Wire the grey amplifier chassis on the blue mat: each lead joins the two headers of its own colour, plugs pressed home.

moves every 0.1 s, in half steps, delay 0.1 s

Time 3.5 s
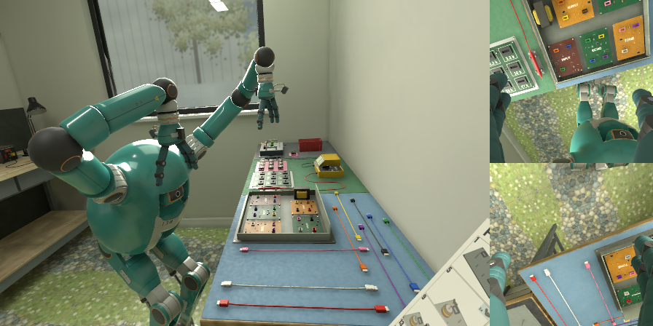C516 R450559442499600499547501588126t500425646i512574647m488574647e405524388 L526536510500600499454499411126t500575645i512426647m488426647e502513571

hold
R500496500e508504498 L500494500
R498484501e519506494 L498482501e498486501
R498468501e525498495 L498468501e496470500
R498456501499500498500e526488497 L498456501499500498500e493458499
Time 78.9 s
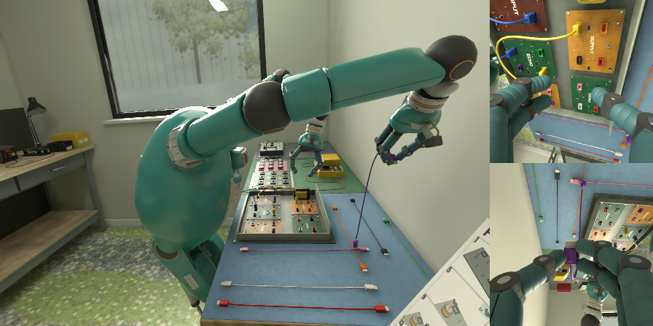C516 R586544398502584555400500504009t500486645i512512646m488512646e512509375 L556583494471593480594525479041t500530645i512471646m488471646e549498570

R479430528494512501500 L495486496498474497500
R473430545492504502500 L495486496498476497500
R468432557489500501500 L495486496498478497500
R461430568488498502500 L495486496498480497500
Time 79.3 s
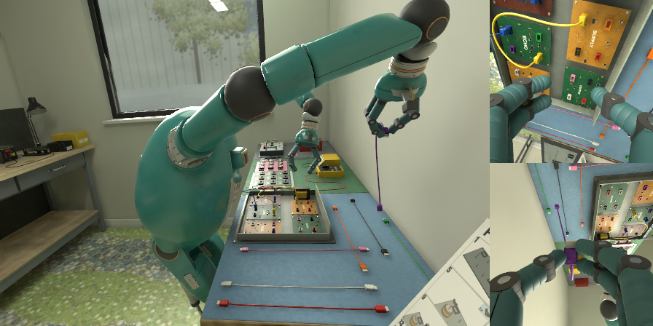C516 R582529403509585552401500517009t500486645i512512646m488512646e506503373 L555580493478594473597522498041t500530645i512471646m488471646e545493573

R456430576486500503500 L495488496498480497500
R452434585483500503500e490450527 L497488495498482497500
R448436594481498504500 L496488498500484496500
R443444602480500505500 L495484496501488497500
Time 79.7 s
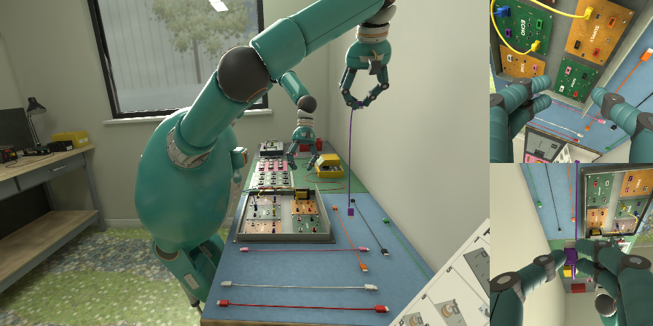C516 R573514419508590542401501517009t500486645i512512646m488512646e504493378 L554577492485594469597520512041t500530645i512471646m488471646e542489574

R442454604480500505500 L496482493499492498500
R444466601481500504500 L496484493
R448478591484500504500 L497486495500498500500
R455488579486500503500 L498492497
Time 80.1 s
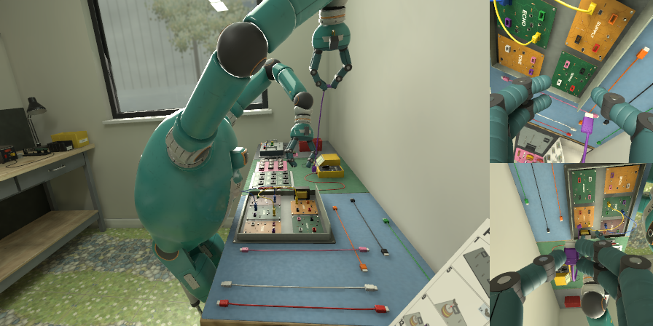C516 R561503441505596528401500517009t500486645i512512646m488512646e504483387 L553573491488594467597518518041t500530645i512471646m488471646e540486574

R463494569488500502500e500468541
R469498559489500501500
R473500550492498502500
R478502538495498503500
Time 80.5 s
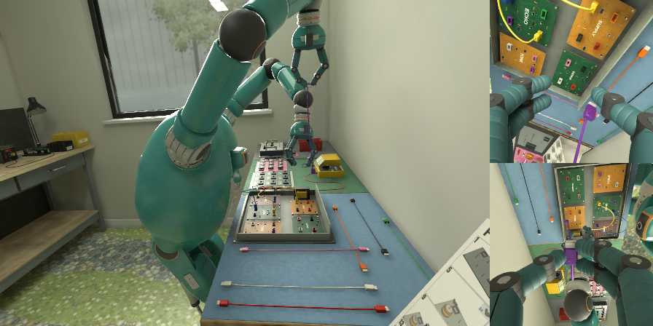C516 R552501457504598518401501517009t500486645i512512646m488512646e505476396 L553572490488594468596519519041t500530645i512471646m488471646e539485573

R484502528494500501500
R489500520
R494500513498500501500
R497500506
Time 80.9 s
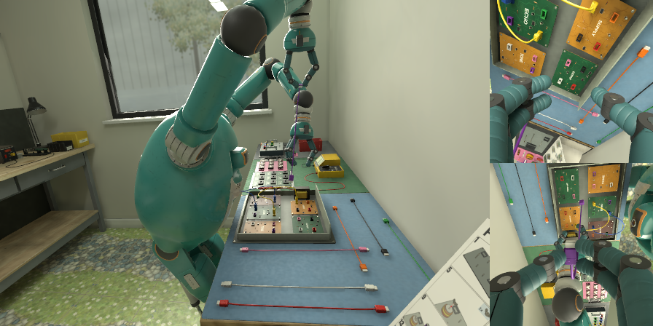C516 R548502464503599513401500517009t500486645i512512646m488512646e506474401 L553572490488594468596519519041t500530645i512471646m488471646e539485573

L500500500
hold
hold
hold
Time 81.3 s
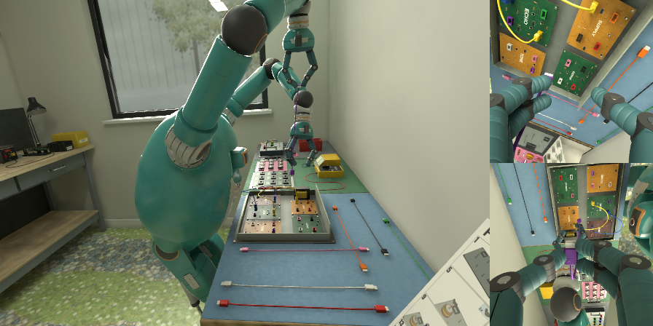C516 R548502465502599513401500517009t500486645i512512646m488512646e506473402 L553572490488594468596519519041t500530645i512471646m488471646e539485573

hold
hold
hold
Rt500511495m500493498
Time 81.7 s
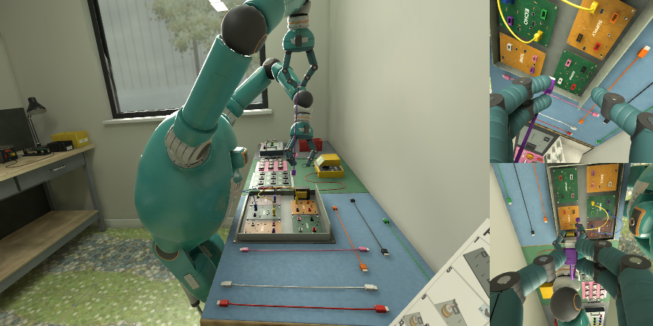C516 R548502465502599513401500517009t500486645i512512646m488512646e506473402 L553572490488594467596519519041t500530645i512471646m488471646e539485573

hold
hold
hold
hold
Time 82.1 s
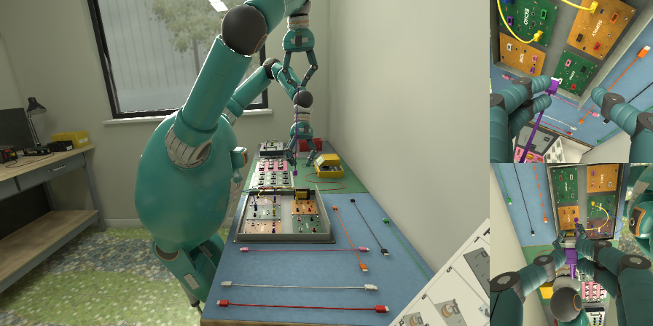C516 R548502465502599513401500517009t500486645i512512647m488513647e506473402 L553572490488594467596519519041t500530645i512471646m488471646e539485573

hold
hold
hold
hold
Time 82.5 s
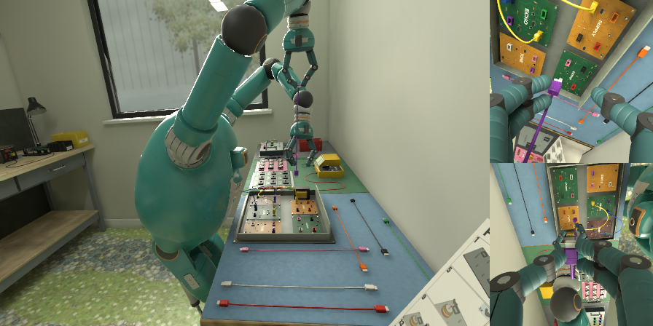C516 R548502465502599513401500517009t500486645i512512647m488513647e506473402 L553572490488594467596519519041t500530645i512471646m488471646e539485573

hold
hold
hold
hold
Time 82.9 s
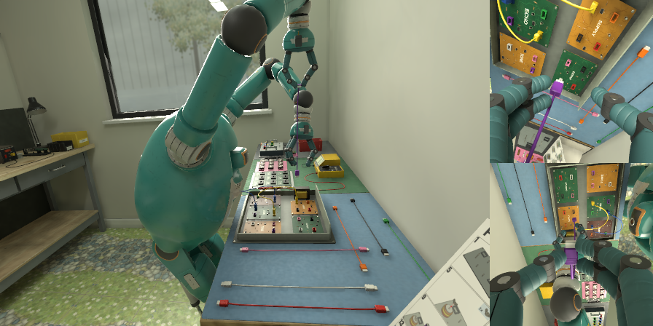C516 R548502465502599513401500517009t500486645i512512647m488513647e506473402 L553572490488594467596519519041t500530645i512471646m488471646e539485573

hold
hold
hold
hold
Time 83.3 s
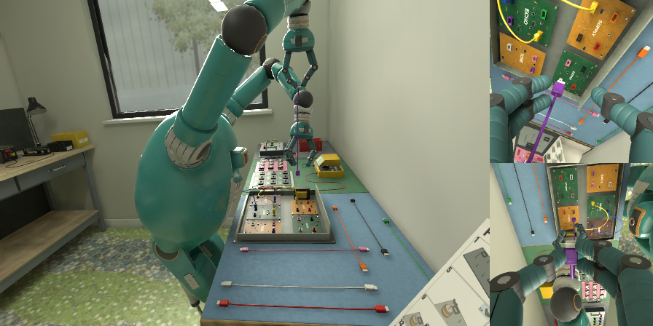C516 R548502465502599513401500517009t500486645i512512647m488513647e506473402 L553572490488594467596519519041t500530645i512471646m488471646e539485573

L495500487498490501500t500495500i500508500m500508500
L490500474495480503500i500510500m500510500
L488504467494478501500t500495500i500504500m500506500
L489508469494480501500t500495500i500504500m500504500
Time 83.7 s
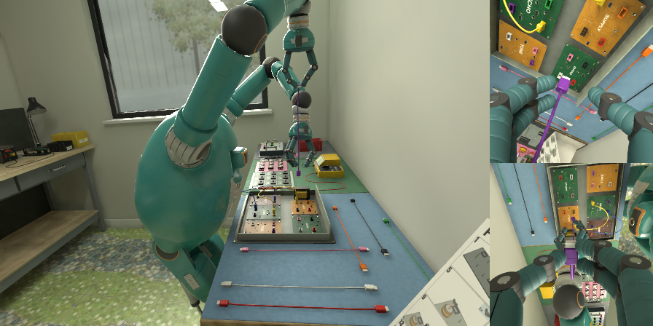C516 R548502465502599513401500517009t500486645i512512647m488513647e506473402 L552572486490593464594520527031t500526645i512478646m488478646e539484572

L493514479497488502500t500495500i500502500m500502500
L496520489t500497499
L498520497t500498500
L500514500t500496499i500502500m500502500
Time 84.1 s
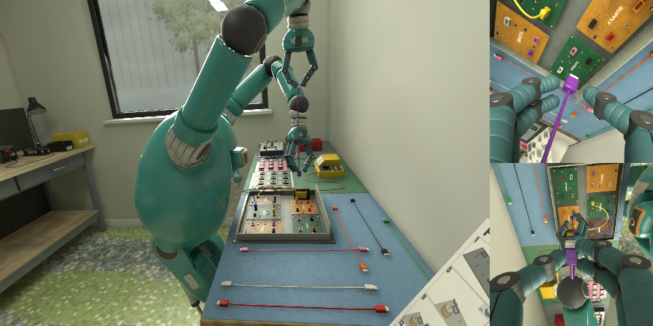C516 R548502465502599513401500517009t500486645i512512647m488513647e506473402 L550576482492592462592522533024t500521645i512480646m488480646e539483567

Lt500499500i500501500m500501500
Lt500497499i500503499m500503499
Lt500498501i500502501m500502501
Lt500497501i500504501m500504501
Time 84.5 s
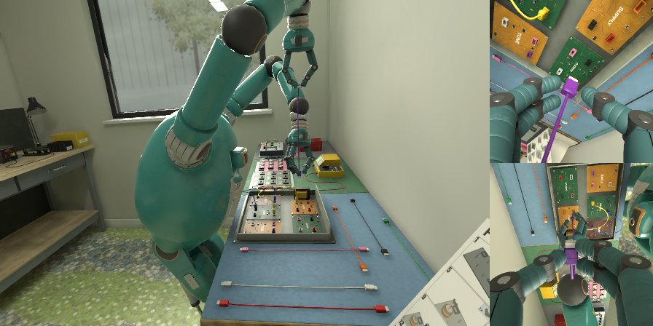C516 R548502465502599513401500517009t500486645i512512647m488513647e506473402 L550577482492592462592522533019t500519645i512482646m488482646e540483566

Lt500497501
Lt500495500i500505500m500505500
Lt500495500i500506500m500506500
Lt500495500i500506500m500506500
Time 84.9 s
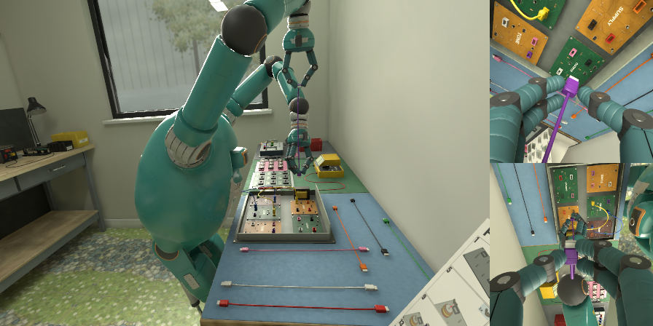C516 R548502465502599513401500517009t500486645i512512647m488513647e506473402 L550577482492592462592522533011t500514646i512486647m488486647e540483566

Lt500500499i500501500m500506500
Li500501499m500506500
Lt500497499i500504498m500501499
Lt500492498i500508497m500503498
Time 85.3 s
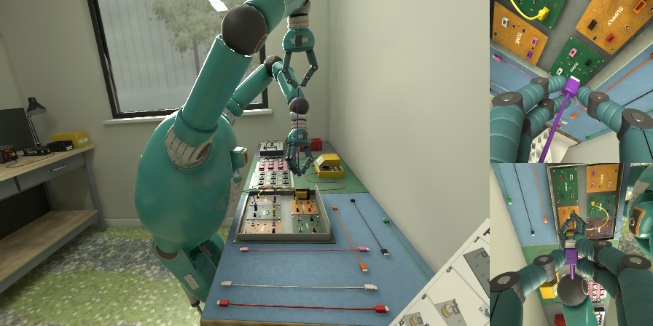C516 R548502465502599513401500517009t500486645i512512647m488513647e506473402 L550577482492592462592522533007t500514645i512487647m488493647e540483566

Lt500488496i500510496m500505496
Lt500487495i500513496m500507497
Li500513495
Li500514495
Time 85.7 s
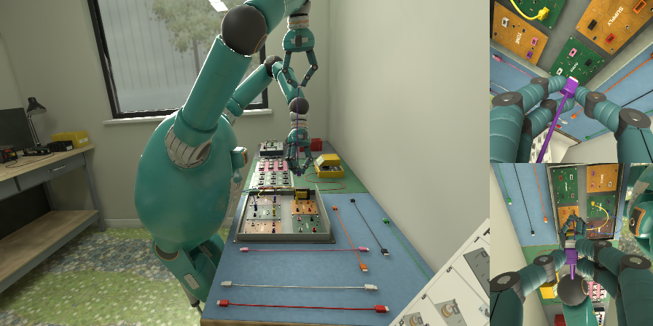C516 R548502465502599513401500517009t500486645i512512647m488513647e506473402 L550577482492592462592522533002t500511645i512487648m488497644e540483566

Rm500492497 Li500515494
Lm500502499
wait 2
R500518484506500499500 L501486511
R498538469514500497500 L505472520
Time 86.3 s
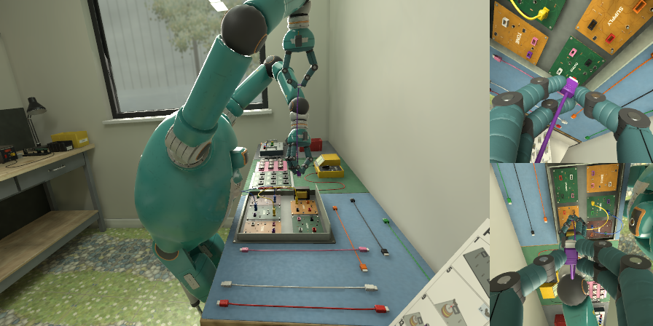C516 R548502464502599514401500516009t500486645i512512647m488512647e506473402 L550577483492592462592522533001t500510645i512487648m488497644e540483566

R496556456525500495500 L507462528503502501500t500489495i500513495m500503499
R496570449534498495500 L508454535504502502500e476490539
R498588448544498493500e446582388 L507442537504502502500e476494546
R499600457552498494500e432592392 L508432539504504502500e481508552
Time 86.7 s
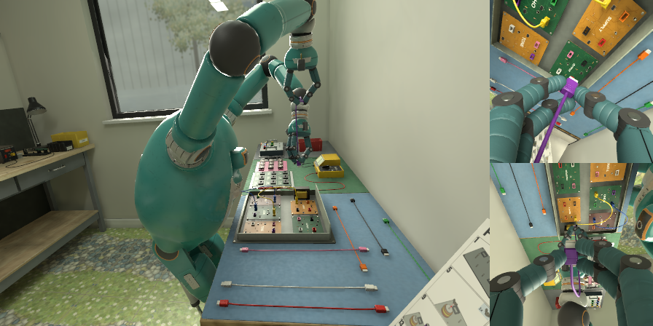C516 R547516455506594534401500516009t500486645i512512647m488512646e501484384 L552568490491593463592522533001t500510645i512487648m488497644e536482574

R500606475556498493500e430592409 L510422538505504504500e482504545
R503610494558496492500 L511416535507504505500
R507606512560496491500 L508406523506504503500e486494515
R509604527560496491500 L507406512506504503500e495498503
